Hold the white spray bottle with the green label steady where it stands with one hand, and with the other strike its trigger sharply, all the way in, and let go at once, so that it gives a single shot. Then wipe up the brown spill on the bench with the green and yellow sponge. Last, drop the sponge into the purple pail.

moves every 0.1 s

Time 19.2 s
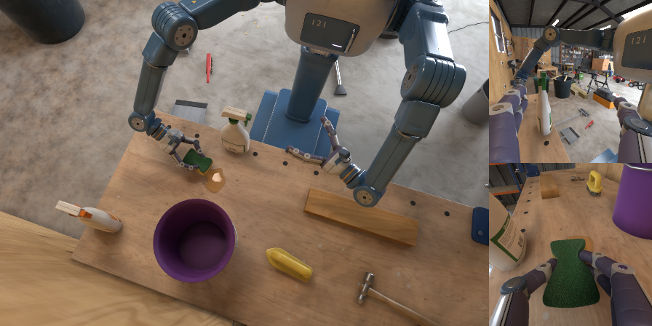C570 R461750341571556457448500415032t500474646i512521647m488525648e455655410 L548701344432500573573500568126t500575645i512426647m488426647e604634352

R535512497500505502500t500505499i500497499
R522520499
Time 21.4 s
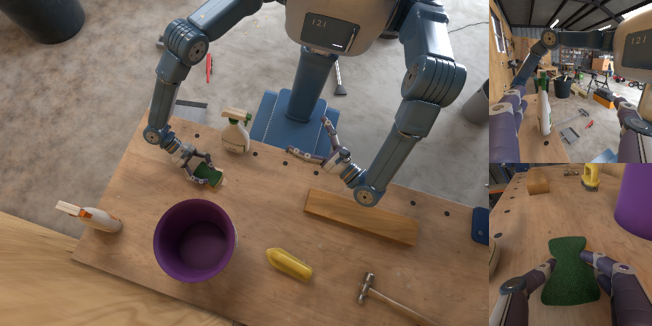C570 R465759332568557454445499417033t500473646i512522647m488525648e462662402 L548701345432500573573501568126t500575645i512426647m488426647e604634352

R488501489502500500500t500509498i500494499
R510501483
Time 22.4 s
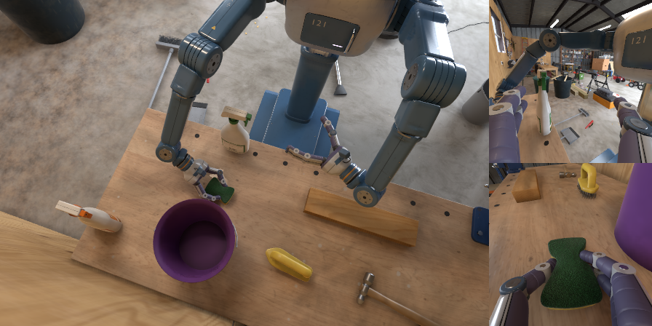C570 R479759317568558455445500416033t500473646i512522647m488525647e472666394 L548701344432500573573500568126t500575645i512426647m488426647e604634352

hold
R502486506501502499500
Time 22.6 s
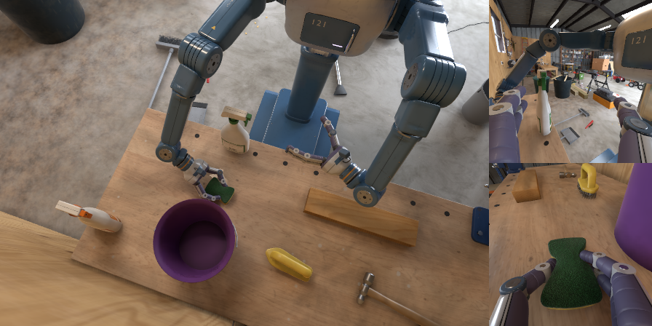C570 R479758317568558455445500417033t500473647i512522647m488525648e472666394 L548701344432500573573500568126t500575645i512426647m488426647e604634352

R499470504502503500500
R496457503502505500500
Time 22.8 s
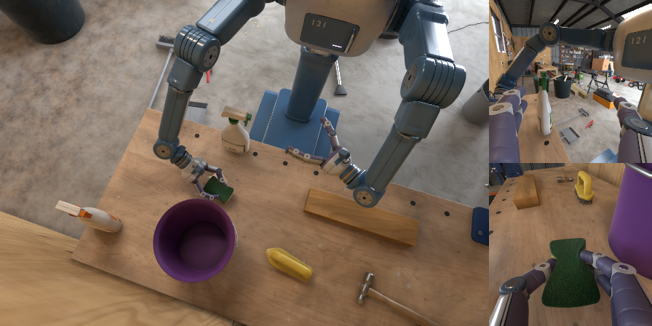C570 R478751316567558453442500418034t500473647i512522647m488525648e471659395 L548701344432500573573500568126t500575645i512426647m488426647e604634352

R497452506503507498500i500496499 L501499503
R499449505502507497500
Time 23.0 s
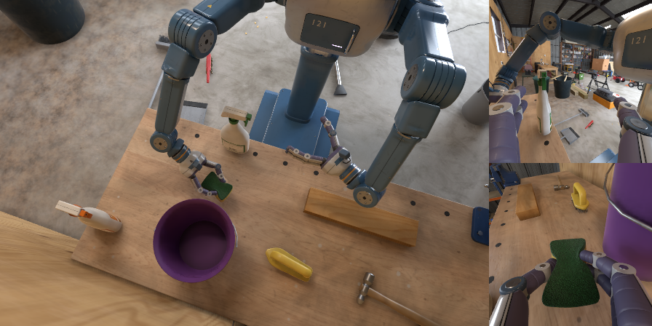C570 R477740317565558451438503422034t500473647i512522647m488525648e470648397 L548701344432500573573500568126t500575645i512426647m488426647e604634352

R500448502501507498500
R501448500501507497500
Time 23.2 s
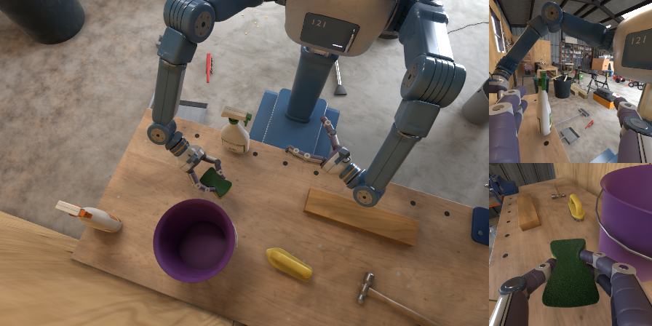C570 R477732317564557449435504424034t500473647i512522647m488525648e469639401 L548701345432500573573500568126t500575645i512426647m488426647e604634352

R502447497500507497500t500506498
R501449491499508497500
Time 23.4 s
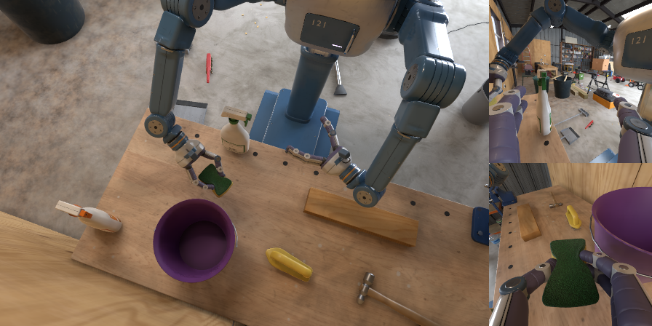C570 R478718315562556444430506429034t500473647i512522647m488525648e469630405 L548701344432500573573500568126t500575645i512426647m488426647e604634352

R499452484499510498500
R494461475500512499500t500509498i500495499m500493498
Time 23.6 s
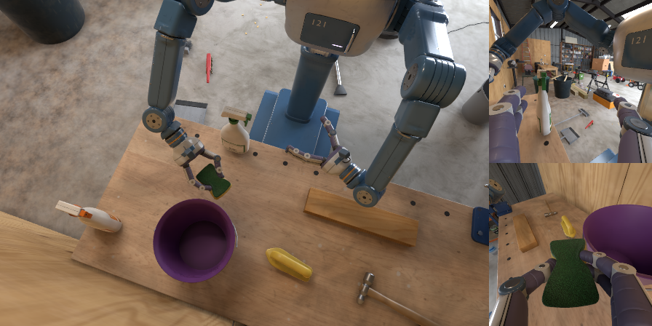C570 R477710312559555441426507433034t500472646i512522647m488525648e471624407 L548701344432500573573500568126t500575645i512426647m488426647e604634352

R488470466500514501500
R485480459500516502500m500492498
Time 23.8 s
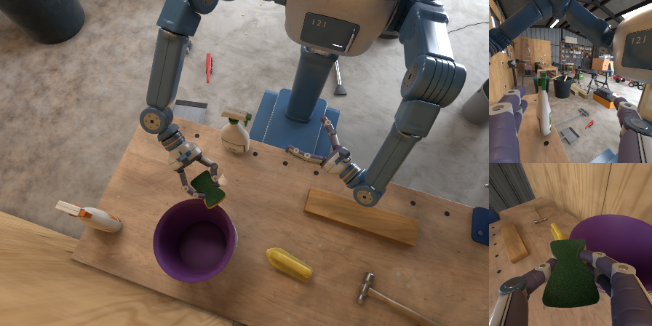C570 R474702301550556434418506443033t500473646i512522647m488525648e474622406 L548701345432500573573500568126t500575645i512426647m488426647e604634352

R485489458500516503500
R487494458500517504500
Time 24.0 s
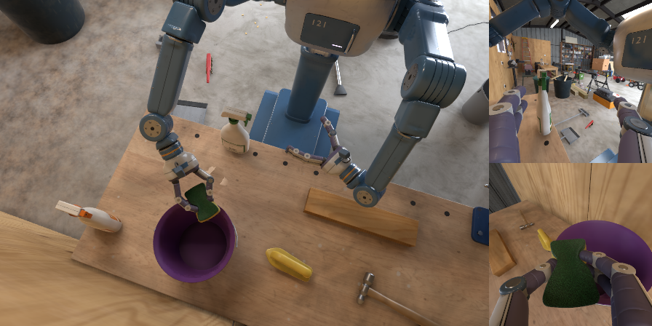C570 R470701291541557429412505453033t500474646i512522647m488525648e477624402 L548701344432500573573500568126t500575645i512426647m488426647e604634352

R489498460500518504500
R492503464499518503500
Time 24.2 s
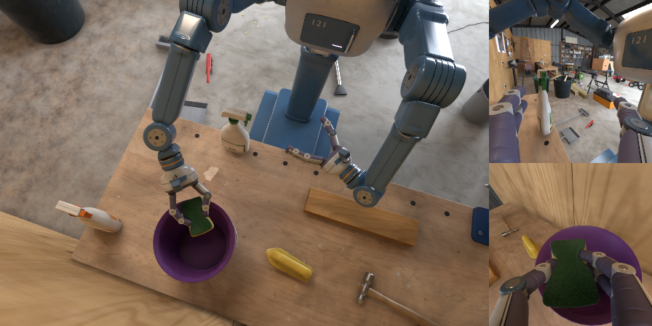C570 R467701282530558425406503465033t500474646i512522647m488525648e481627398 L548701344432500573573500568126t500575645i512426647m488426647e604634352

R494508469499517503500
R498519482499512502500t500507498m500493498
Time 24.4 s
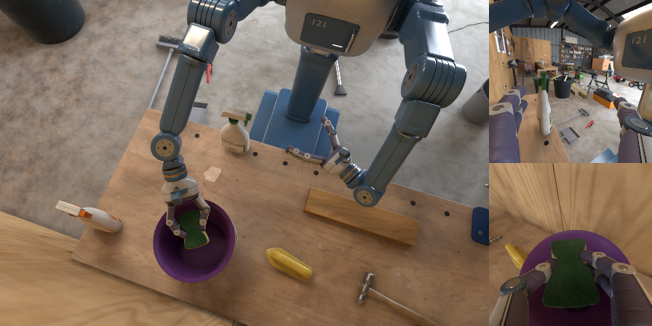C570 R466703274520559422403501476033t500474646i512522647m488525648e484632394 L548701344432500573573500568126t500575645i512426647m488426647e604634352

R500528495498507501500
R501532503i500496499
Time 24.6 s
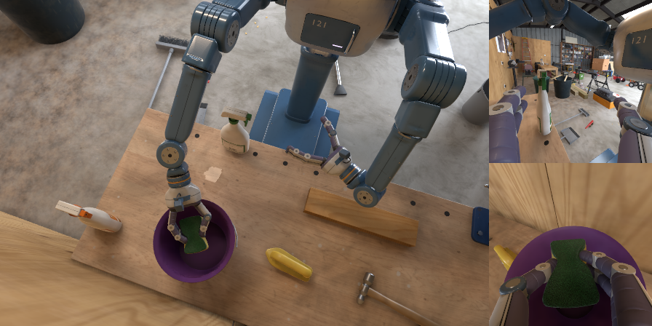C570 R465710272517558420402500480033t500474646i512522647m488525648e486636391 L548701344432500573573500568126t500575645i512426647m488426647e604634352

R502526506
R503516508
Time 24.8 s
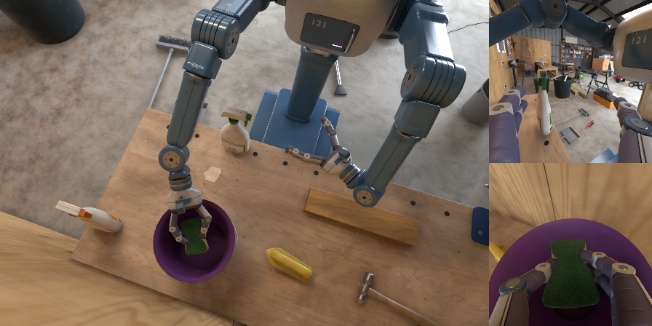C570 R465715272516558420402500480033t500474646i512522647m488525648e485641390 L548701344432500573573500568126t500575645i512426647m488426647e604634352

hold
hold
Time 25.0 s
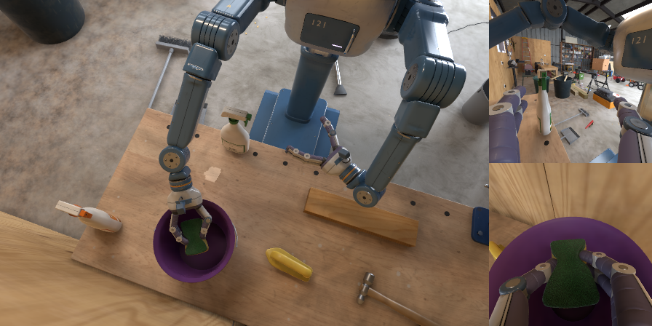C570 R465716272516558420402500480033t500474646i512522647m488525648e485641389 L548701344432500573573500568126t500575645i512426647m488426647e604634352

hold
hold
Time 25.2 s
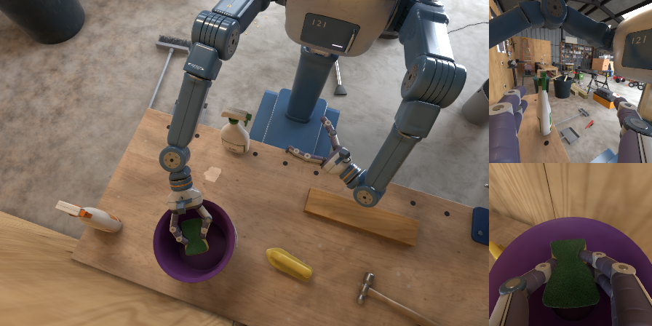C570 R465716272516558420402500480033t500474646i512522647m488525648e485641389 L548701344432500573573500568126t500575645i512426647m488426647e604634352

hold
hold
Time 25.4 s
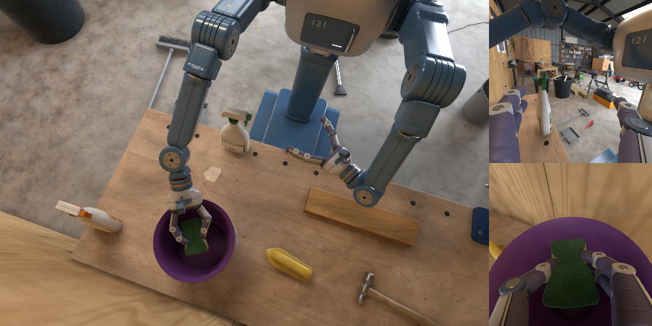C570 R465716272516558420402500480033t500474646i512522647m488525648e485641389 L548701344432500573573500568126t500575645i512426647m488426647e604634352

R504500508
hold
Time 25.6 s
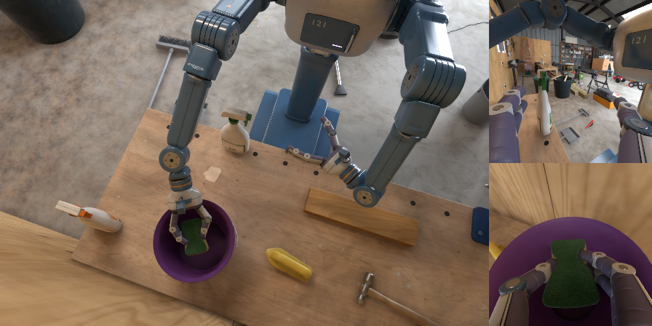C570 R465716272516558420402500480033t500474646i512522647m488525648e485641389 L548701344432500573573500568126t500575645i512426647m488426647e604634352

R504500509
hold
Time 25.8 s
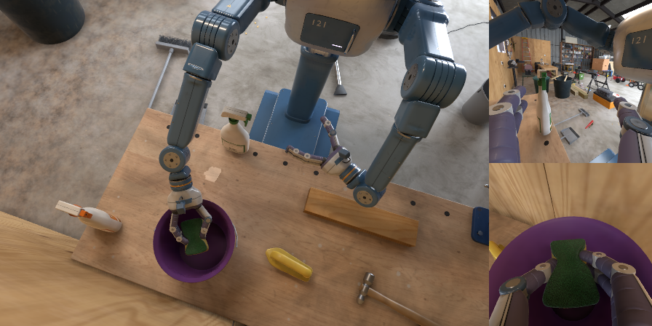C570 R465716272516558420402500480033t500474646i512522647m488525648e485641389 L548701344432500573573500568126t500575645i512426647m488426647e604634352

hold
hold
